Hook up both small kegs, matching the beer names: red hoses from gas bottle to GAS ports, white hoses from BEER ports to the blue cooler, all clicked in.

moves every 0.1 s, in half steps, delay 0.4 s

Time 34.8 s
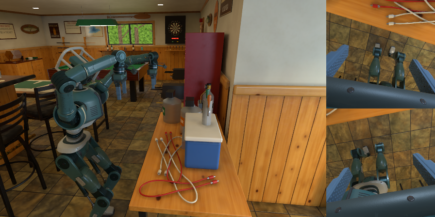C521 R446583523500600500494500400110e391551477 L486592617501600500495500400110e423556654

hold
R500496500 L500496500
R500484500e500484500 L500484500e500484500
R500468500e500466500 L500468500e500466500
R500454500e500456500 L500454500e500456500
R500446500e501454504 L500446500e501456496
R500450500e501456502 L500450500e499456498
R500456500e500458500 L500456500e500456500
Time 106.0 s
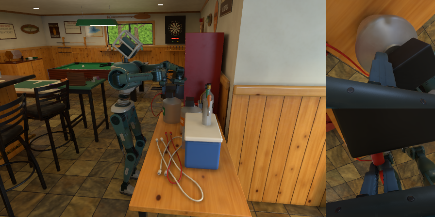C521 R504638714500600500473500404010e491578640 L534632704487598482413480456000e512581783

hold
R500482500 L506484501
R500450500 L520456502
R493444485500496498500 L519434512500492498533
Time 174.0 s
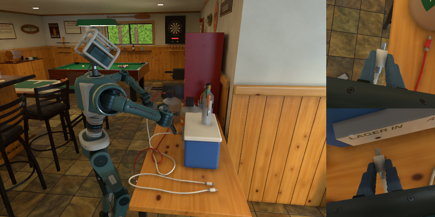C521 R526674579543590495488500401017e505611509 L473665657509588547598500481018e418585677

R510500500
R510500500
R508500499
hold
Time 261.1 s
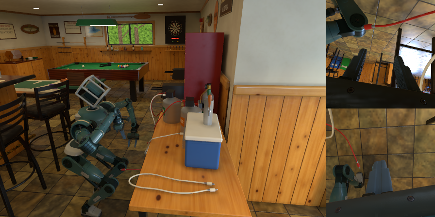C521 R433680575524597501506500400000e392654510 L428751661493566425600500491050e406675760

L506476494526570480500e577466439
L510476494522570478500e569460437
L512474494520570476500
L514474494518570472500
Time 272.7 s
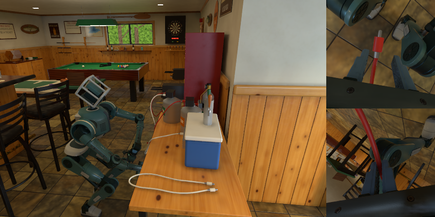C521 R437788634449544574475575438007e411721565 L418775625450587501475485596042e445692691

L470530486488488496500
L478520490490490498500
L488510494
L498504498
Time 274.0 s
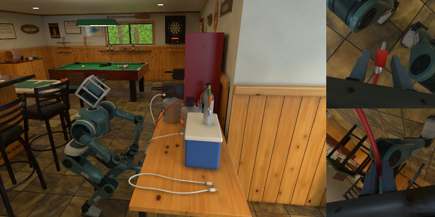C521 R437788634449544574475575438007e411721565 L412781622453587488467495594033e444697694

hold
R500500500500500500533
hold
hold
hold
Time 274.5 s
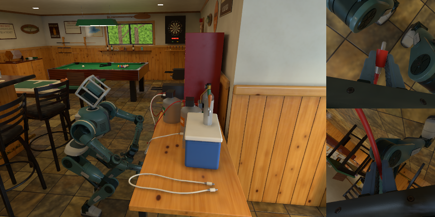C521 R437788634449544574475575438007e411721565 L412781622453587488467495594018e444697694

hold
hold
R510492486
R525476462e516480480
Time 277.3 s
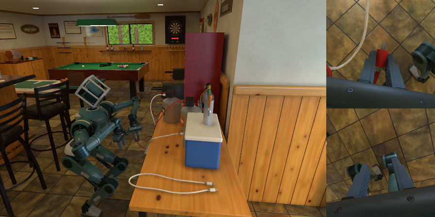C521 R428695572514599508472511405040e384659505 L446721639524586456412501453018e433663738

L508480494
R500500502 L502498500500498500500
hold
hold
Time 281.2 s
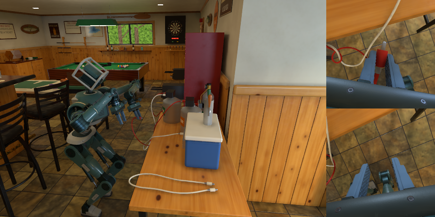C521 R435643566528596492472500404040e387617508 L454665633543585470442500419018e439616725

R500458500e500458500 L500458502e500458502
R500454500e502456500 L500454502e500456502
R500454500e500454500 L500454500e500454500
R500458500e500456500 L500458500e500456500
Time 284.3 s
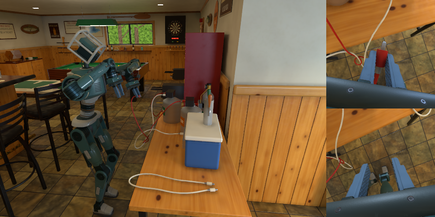C521 R435597566528596492472500404040e387569508 L454619634543585470442500419018e440567725

B537532501
B539534501
B541536501
B542537500
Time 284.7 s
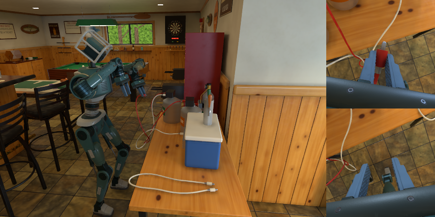C521 R447597574528596492472500404040e397569514 L466619642543585470442500419018e449568732

B542537501
L500500500 B541536501
B538534501
B535531500
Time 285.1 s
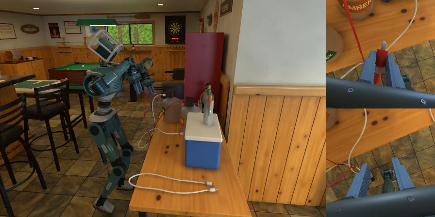C521 R463597585528596492472500404040e415569526 L483619653543585470442500419018e467568744

B531527501
B526522501
B520517501
B514512500
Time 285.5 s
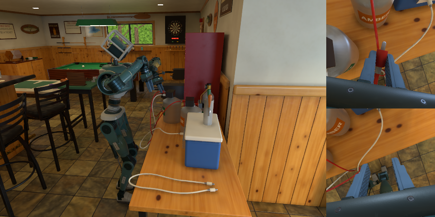C521 R485597599528596492472500404040e435569539 L504619667543585470442500418018e486568757

B508507500
hold
hold
hold
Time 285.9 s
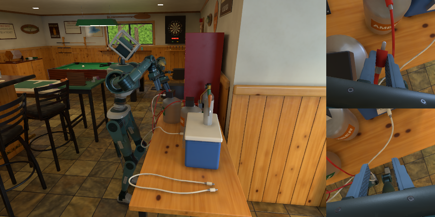C521 R497597607528596492472500404040e448569548 L516619675543585470442500418018e499568765

hold
hold
hold
hold
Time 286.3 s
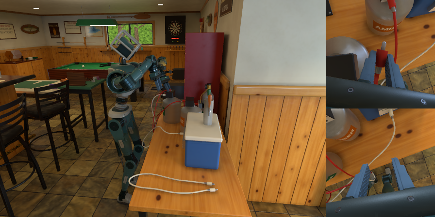C521 R498597608528596492472500404040e450569549 L517619676543585470442500418018e501568767

hold
hold
hold
hold
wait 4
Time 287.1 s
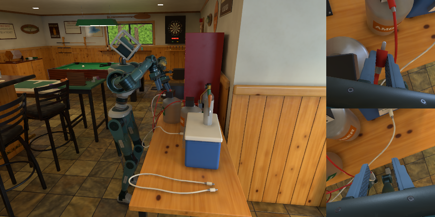C521 R498597608528596492472500404040e450569549 L517619676543585470442500418018e501567767

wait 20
L524504500500486504500
L550508500498472508500
L562510500496464510500
L562510502496464508500
L562510502496464508500
L562510502496466508500
L564512502494466508500e510504478
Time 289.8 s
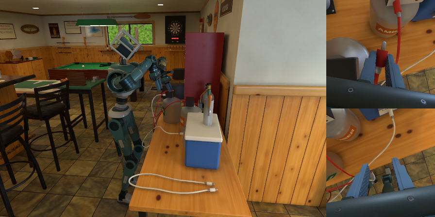C521 R498597608528596492472500404040e450569549 L522620676543586474451498413018e502568765

L564514504494466508500
L570518512492466508500
L574524517488468508500
L576530527486472506500
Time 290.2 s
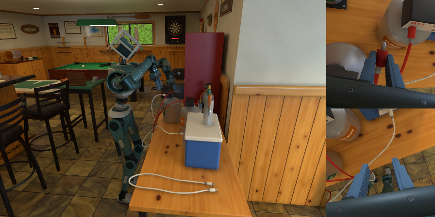C521 R498597608528596492472500404040e450569549 L534621676543588481473493404018e505570760

L572534533486480506500
L564538542486488506500
L556542548486496504500e490532532
L552546552484500504500e486528536
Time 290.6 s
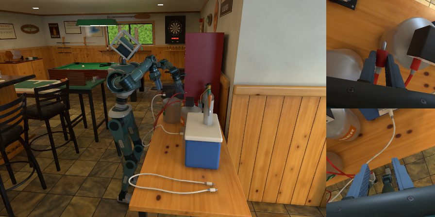C521 R498597608528596492472500404040e450569549 L548625677542590487498487401018e507574757

L550546552484504504500
L542548552486506504500
L534550552490510502500
L524552550492516502500
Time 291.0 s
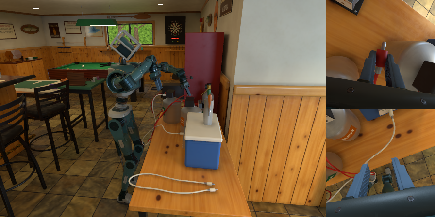C521 R498597608528596492472500404040e450569549 L564634686539590482512476404018e506581761

L516550546492518502500
L510550544494520502500
L504552542496522502500
L500552534496520502500
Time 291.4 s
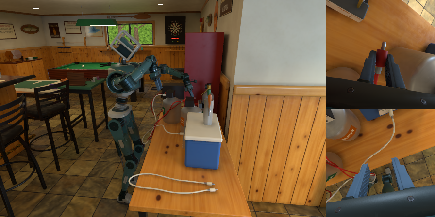C521 R498597608528596492472500404040e450570549 L573645697535589472508467406018e503588767

L496552524498514500500
L494548512498508500500
L492540504e496512500
L492524500
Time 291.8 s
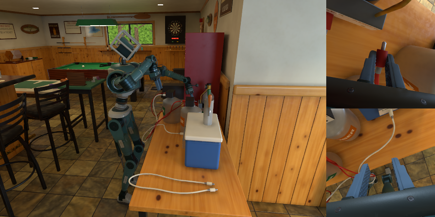C521 R498597608528596492472500404040e450570549 L576656706529588463496463407018e500595771

L496510500
hold
hold
hold
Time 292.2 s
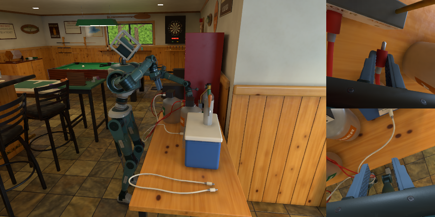C521 R498597608528596492472500404040e450570549 L575666709526588460490461408018e499600772

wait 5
L508504504500498496500
L516508508500496492500
L518510512500496492500
L520508512500498492500
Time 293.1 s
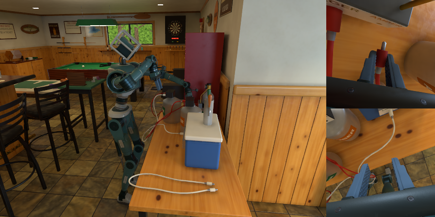C521 R498597608528596492472500404040e450569549 L574667709526588460490461408018e499600772

L520504508500498494500
L518502504
L516500500
L512500500
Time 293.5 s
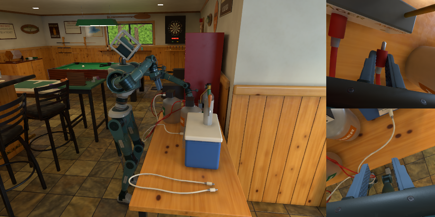C521 R498597608528596492472500404040e450569549 L577668711531586461491461408018e499601772

L510500500
L510500502
hold
L504498500
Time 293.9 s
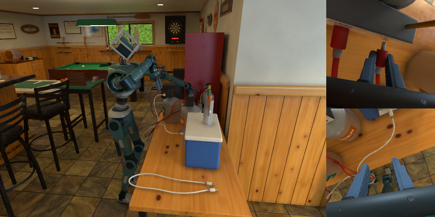C521 R498597608528596492472500404040e450569549 L580669711533586461491462408018e500602770

hold
hold
hold
L508496498498502496500
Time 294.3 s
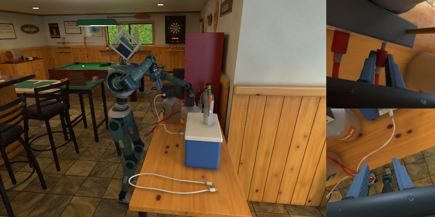C521 R498597608528596492472500404040e450569549 L582669711533586461491462408018e500603768

L512494498498504494500
L516492498498504494500
L518490498498502494500
L516488498
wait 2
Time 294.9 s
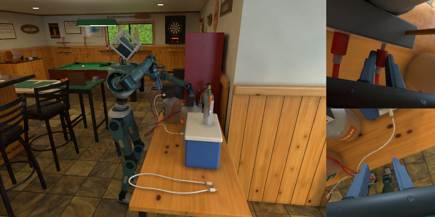C521 R498597608528596492472500404040e450569549 L582669711534586461491461408018e500603768

L522480498498500490500
L532474498498500486500
L532474498
L530472500496498488500
hold
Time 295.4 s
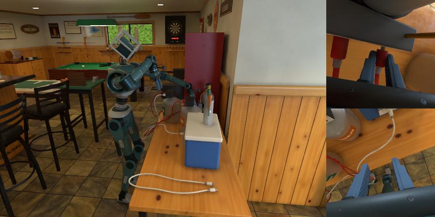C521 R498597608528596492472500404040e450569549 L583669711534585460489461408018e501604767

L520474500
L516480500496500492500
L510484500498500496500
L504490498498500498500
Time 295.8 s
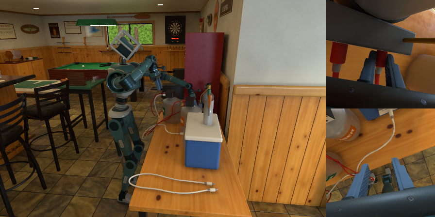C521 R498597608528596492472500404040e450569549 L585669711535585460488462408018e501604766

L500496498500502500500
L498498498
hold
hold
hold
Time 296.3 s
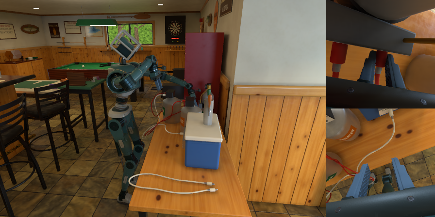C521 R498597608528596492472500404040e450569549 L585669711534585460489462408018e501604766

hold
L498496498
hold
hold
L494498498500502502500
L492502498
hold
hold
L492502498500502502516
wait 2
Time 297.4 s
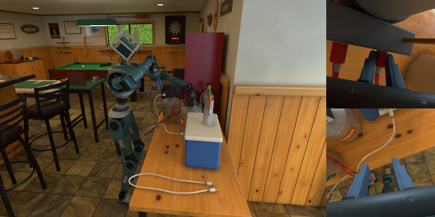C521 R498597608528596492472500404040e450569549 L585669711534585461489462408018e501604766

hold
R498508518500494504493 L494486506
R492522546502482512500 L486458516e492468530
R494538562504474518500 L474432520502500500500e482456546
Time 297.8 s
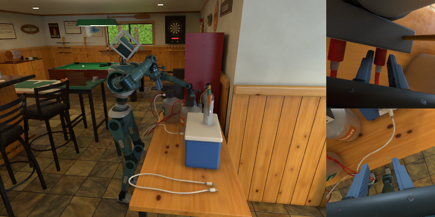C521 R498597608528596492472500404040e450569549 L584669711534585460489462408030e501604766

R506552558504474520500 L462422514504500500500e476454550
R510548538502480516500 L446420496508500500500
R506526516 L430418480512502502500
L416416473514502502500
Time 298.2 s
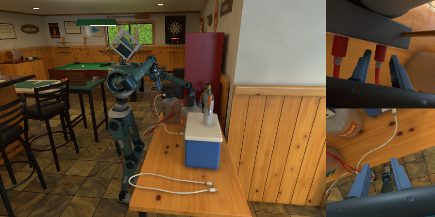C521 R497599612525597494478500402033e453569551 L582665712534585460489462408034e500601769

L412414473514500502500
R500500500500500500500 L410418475516500502500
L408422477516502502500e488452512
L404424479518502500500
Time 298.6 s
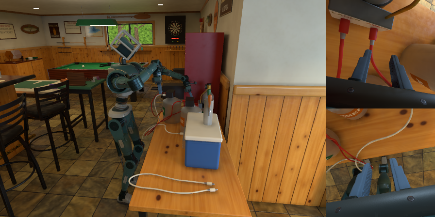C521 R499608621515599498492500400033e461572555 L572649712534587465488467406034e495591779

L402424481518502500500
R500498500 L400426481518500500500
L400428483518500502500
L398430483520502500500e506444480
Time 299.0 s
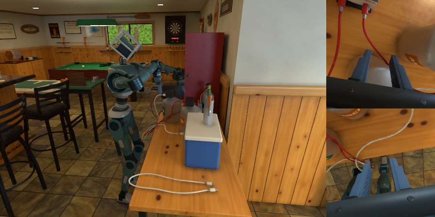C521 R499608621515599499492500400033e461572555 L552631707533591475488477403034e492582783

L398428485520502500500e506436472
L420444489516500500500
L460472494
hold
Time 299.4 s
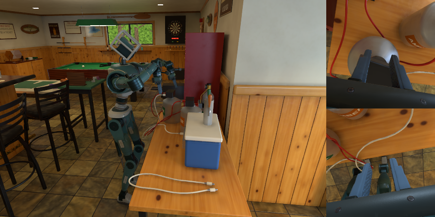C521 R499608621515599499492500400033e461572555 L531616704534593486488490401034e491573783

hold
hold
hold
L500500498
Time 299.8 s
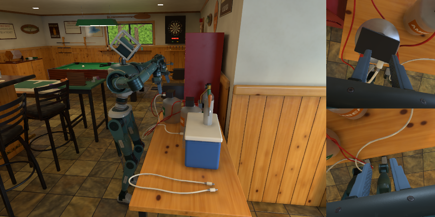C521 R498608621515599499492500400033e461572555 L515605701535594496487500401034e492563778

hold
L502500500
L502500500
hold
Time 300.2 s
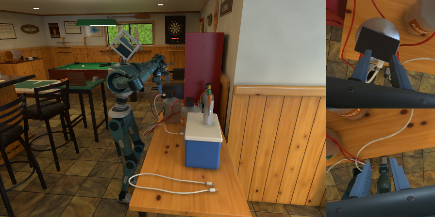C521 R499608621515599499492500400033e461572555 L515605701534594496487500401034e492563778

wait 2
B500497500
B500493499
B499488498
B498485498
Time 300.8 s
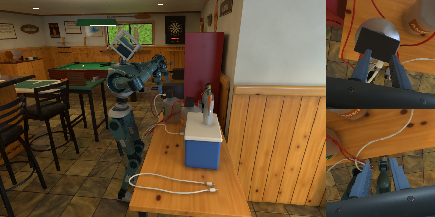C521 R499608621515599499492500400033e461572555 L516605701534594496487500401034e492563778

B498481498
B498478498
B497475497
B497472497
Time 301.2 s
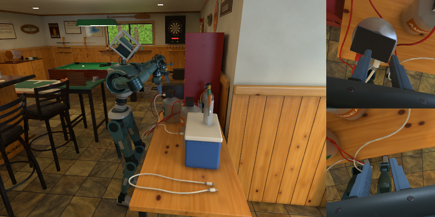C521 R498608617515599498492500400033e460572552 L515605698534594496487500401034e492563775

B497469496
B496467496
B496465496
B496464496
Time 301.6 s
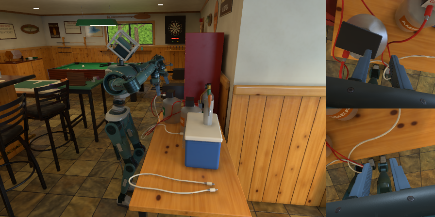C521 R495608607515599498491500400033e457572543 L513605687534594495486500401034e491563766

B496462496
B495461495
B495460495
B496461495
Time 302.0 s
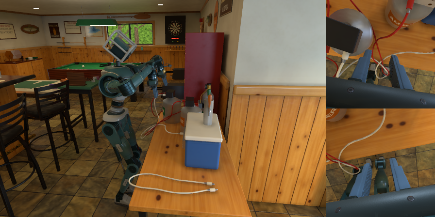C521 R491608594515599498490500401033e452572529 L510605674534594495485500401034e488563751

B496461496
B496461496
B496462496
B496463495
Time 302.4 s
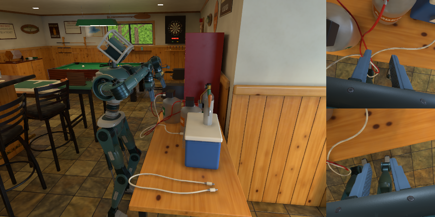C521 R485608575515599498488500401033e446572512 L505605655534594495484500401034e485563734

B496465495
B496467496
B497470497
B497472497
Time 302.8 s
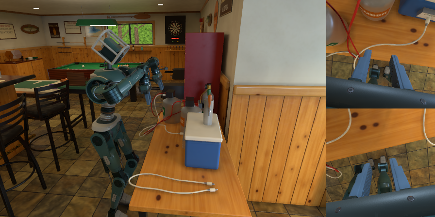C521 R480608558515599498487500401033e440572496 L501605638534594494482500402034e482563717

B497475497
B497478497
B498482498
B499486498
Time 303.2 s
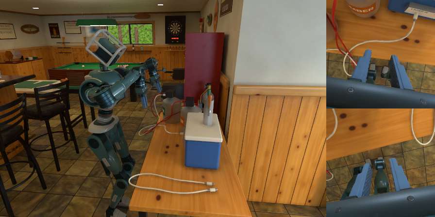C521 R476608545515599498486500401033e435572482 L498605625534594494481500402034e479563703

B499489499
B499493499
B500496500
B501498500
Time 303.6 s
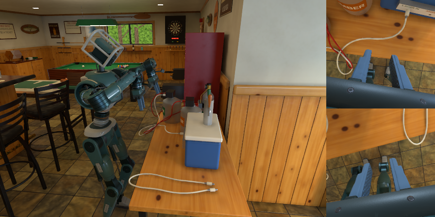C521 R472608535515599498485500401033e431572472 L495605614534594494481500402034e477563693

B502496500
B503492500
B505487500
B507483500
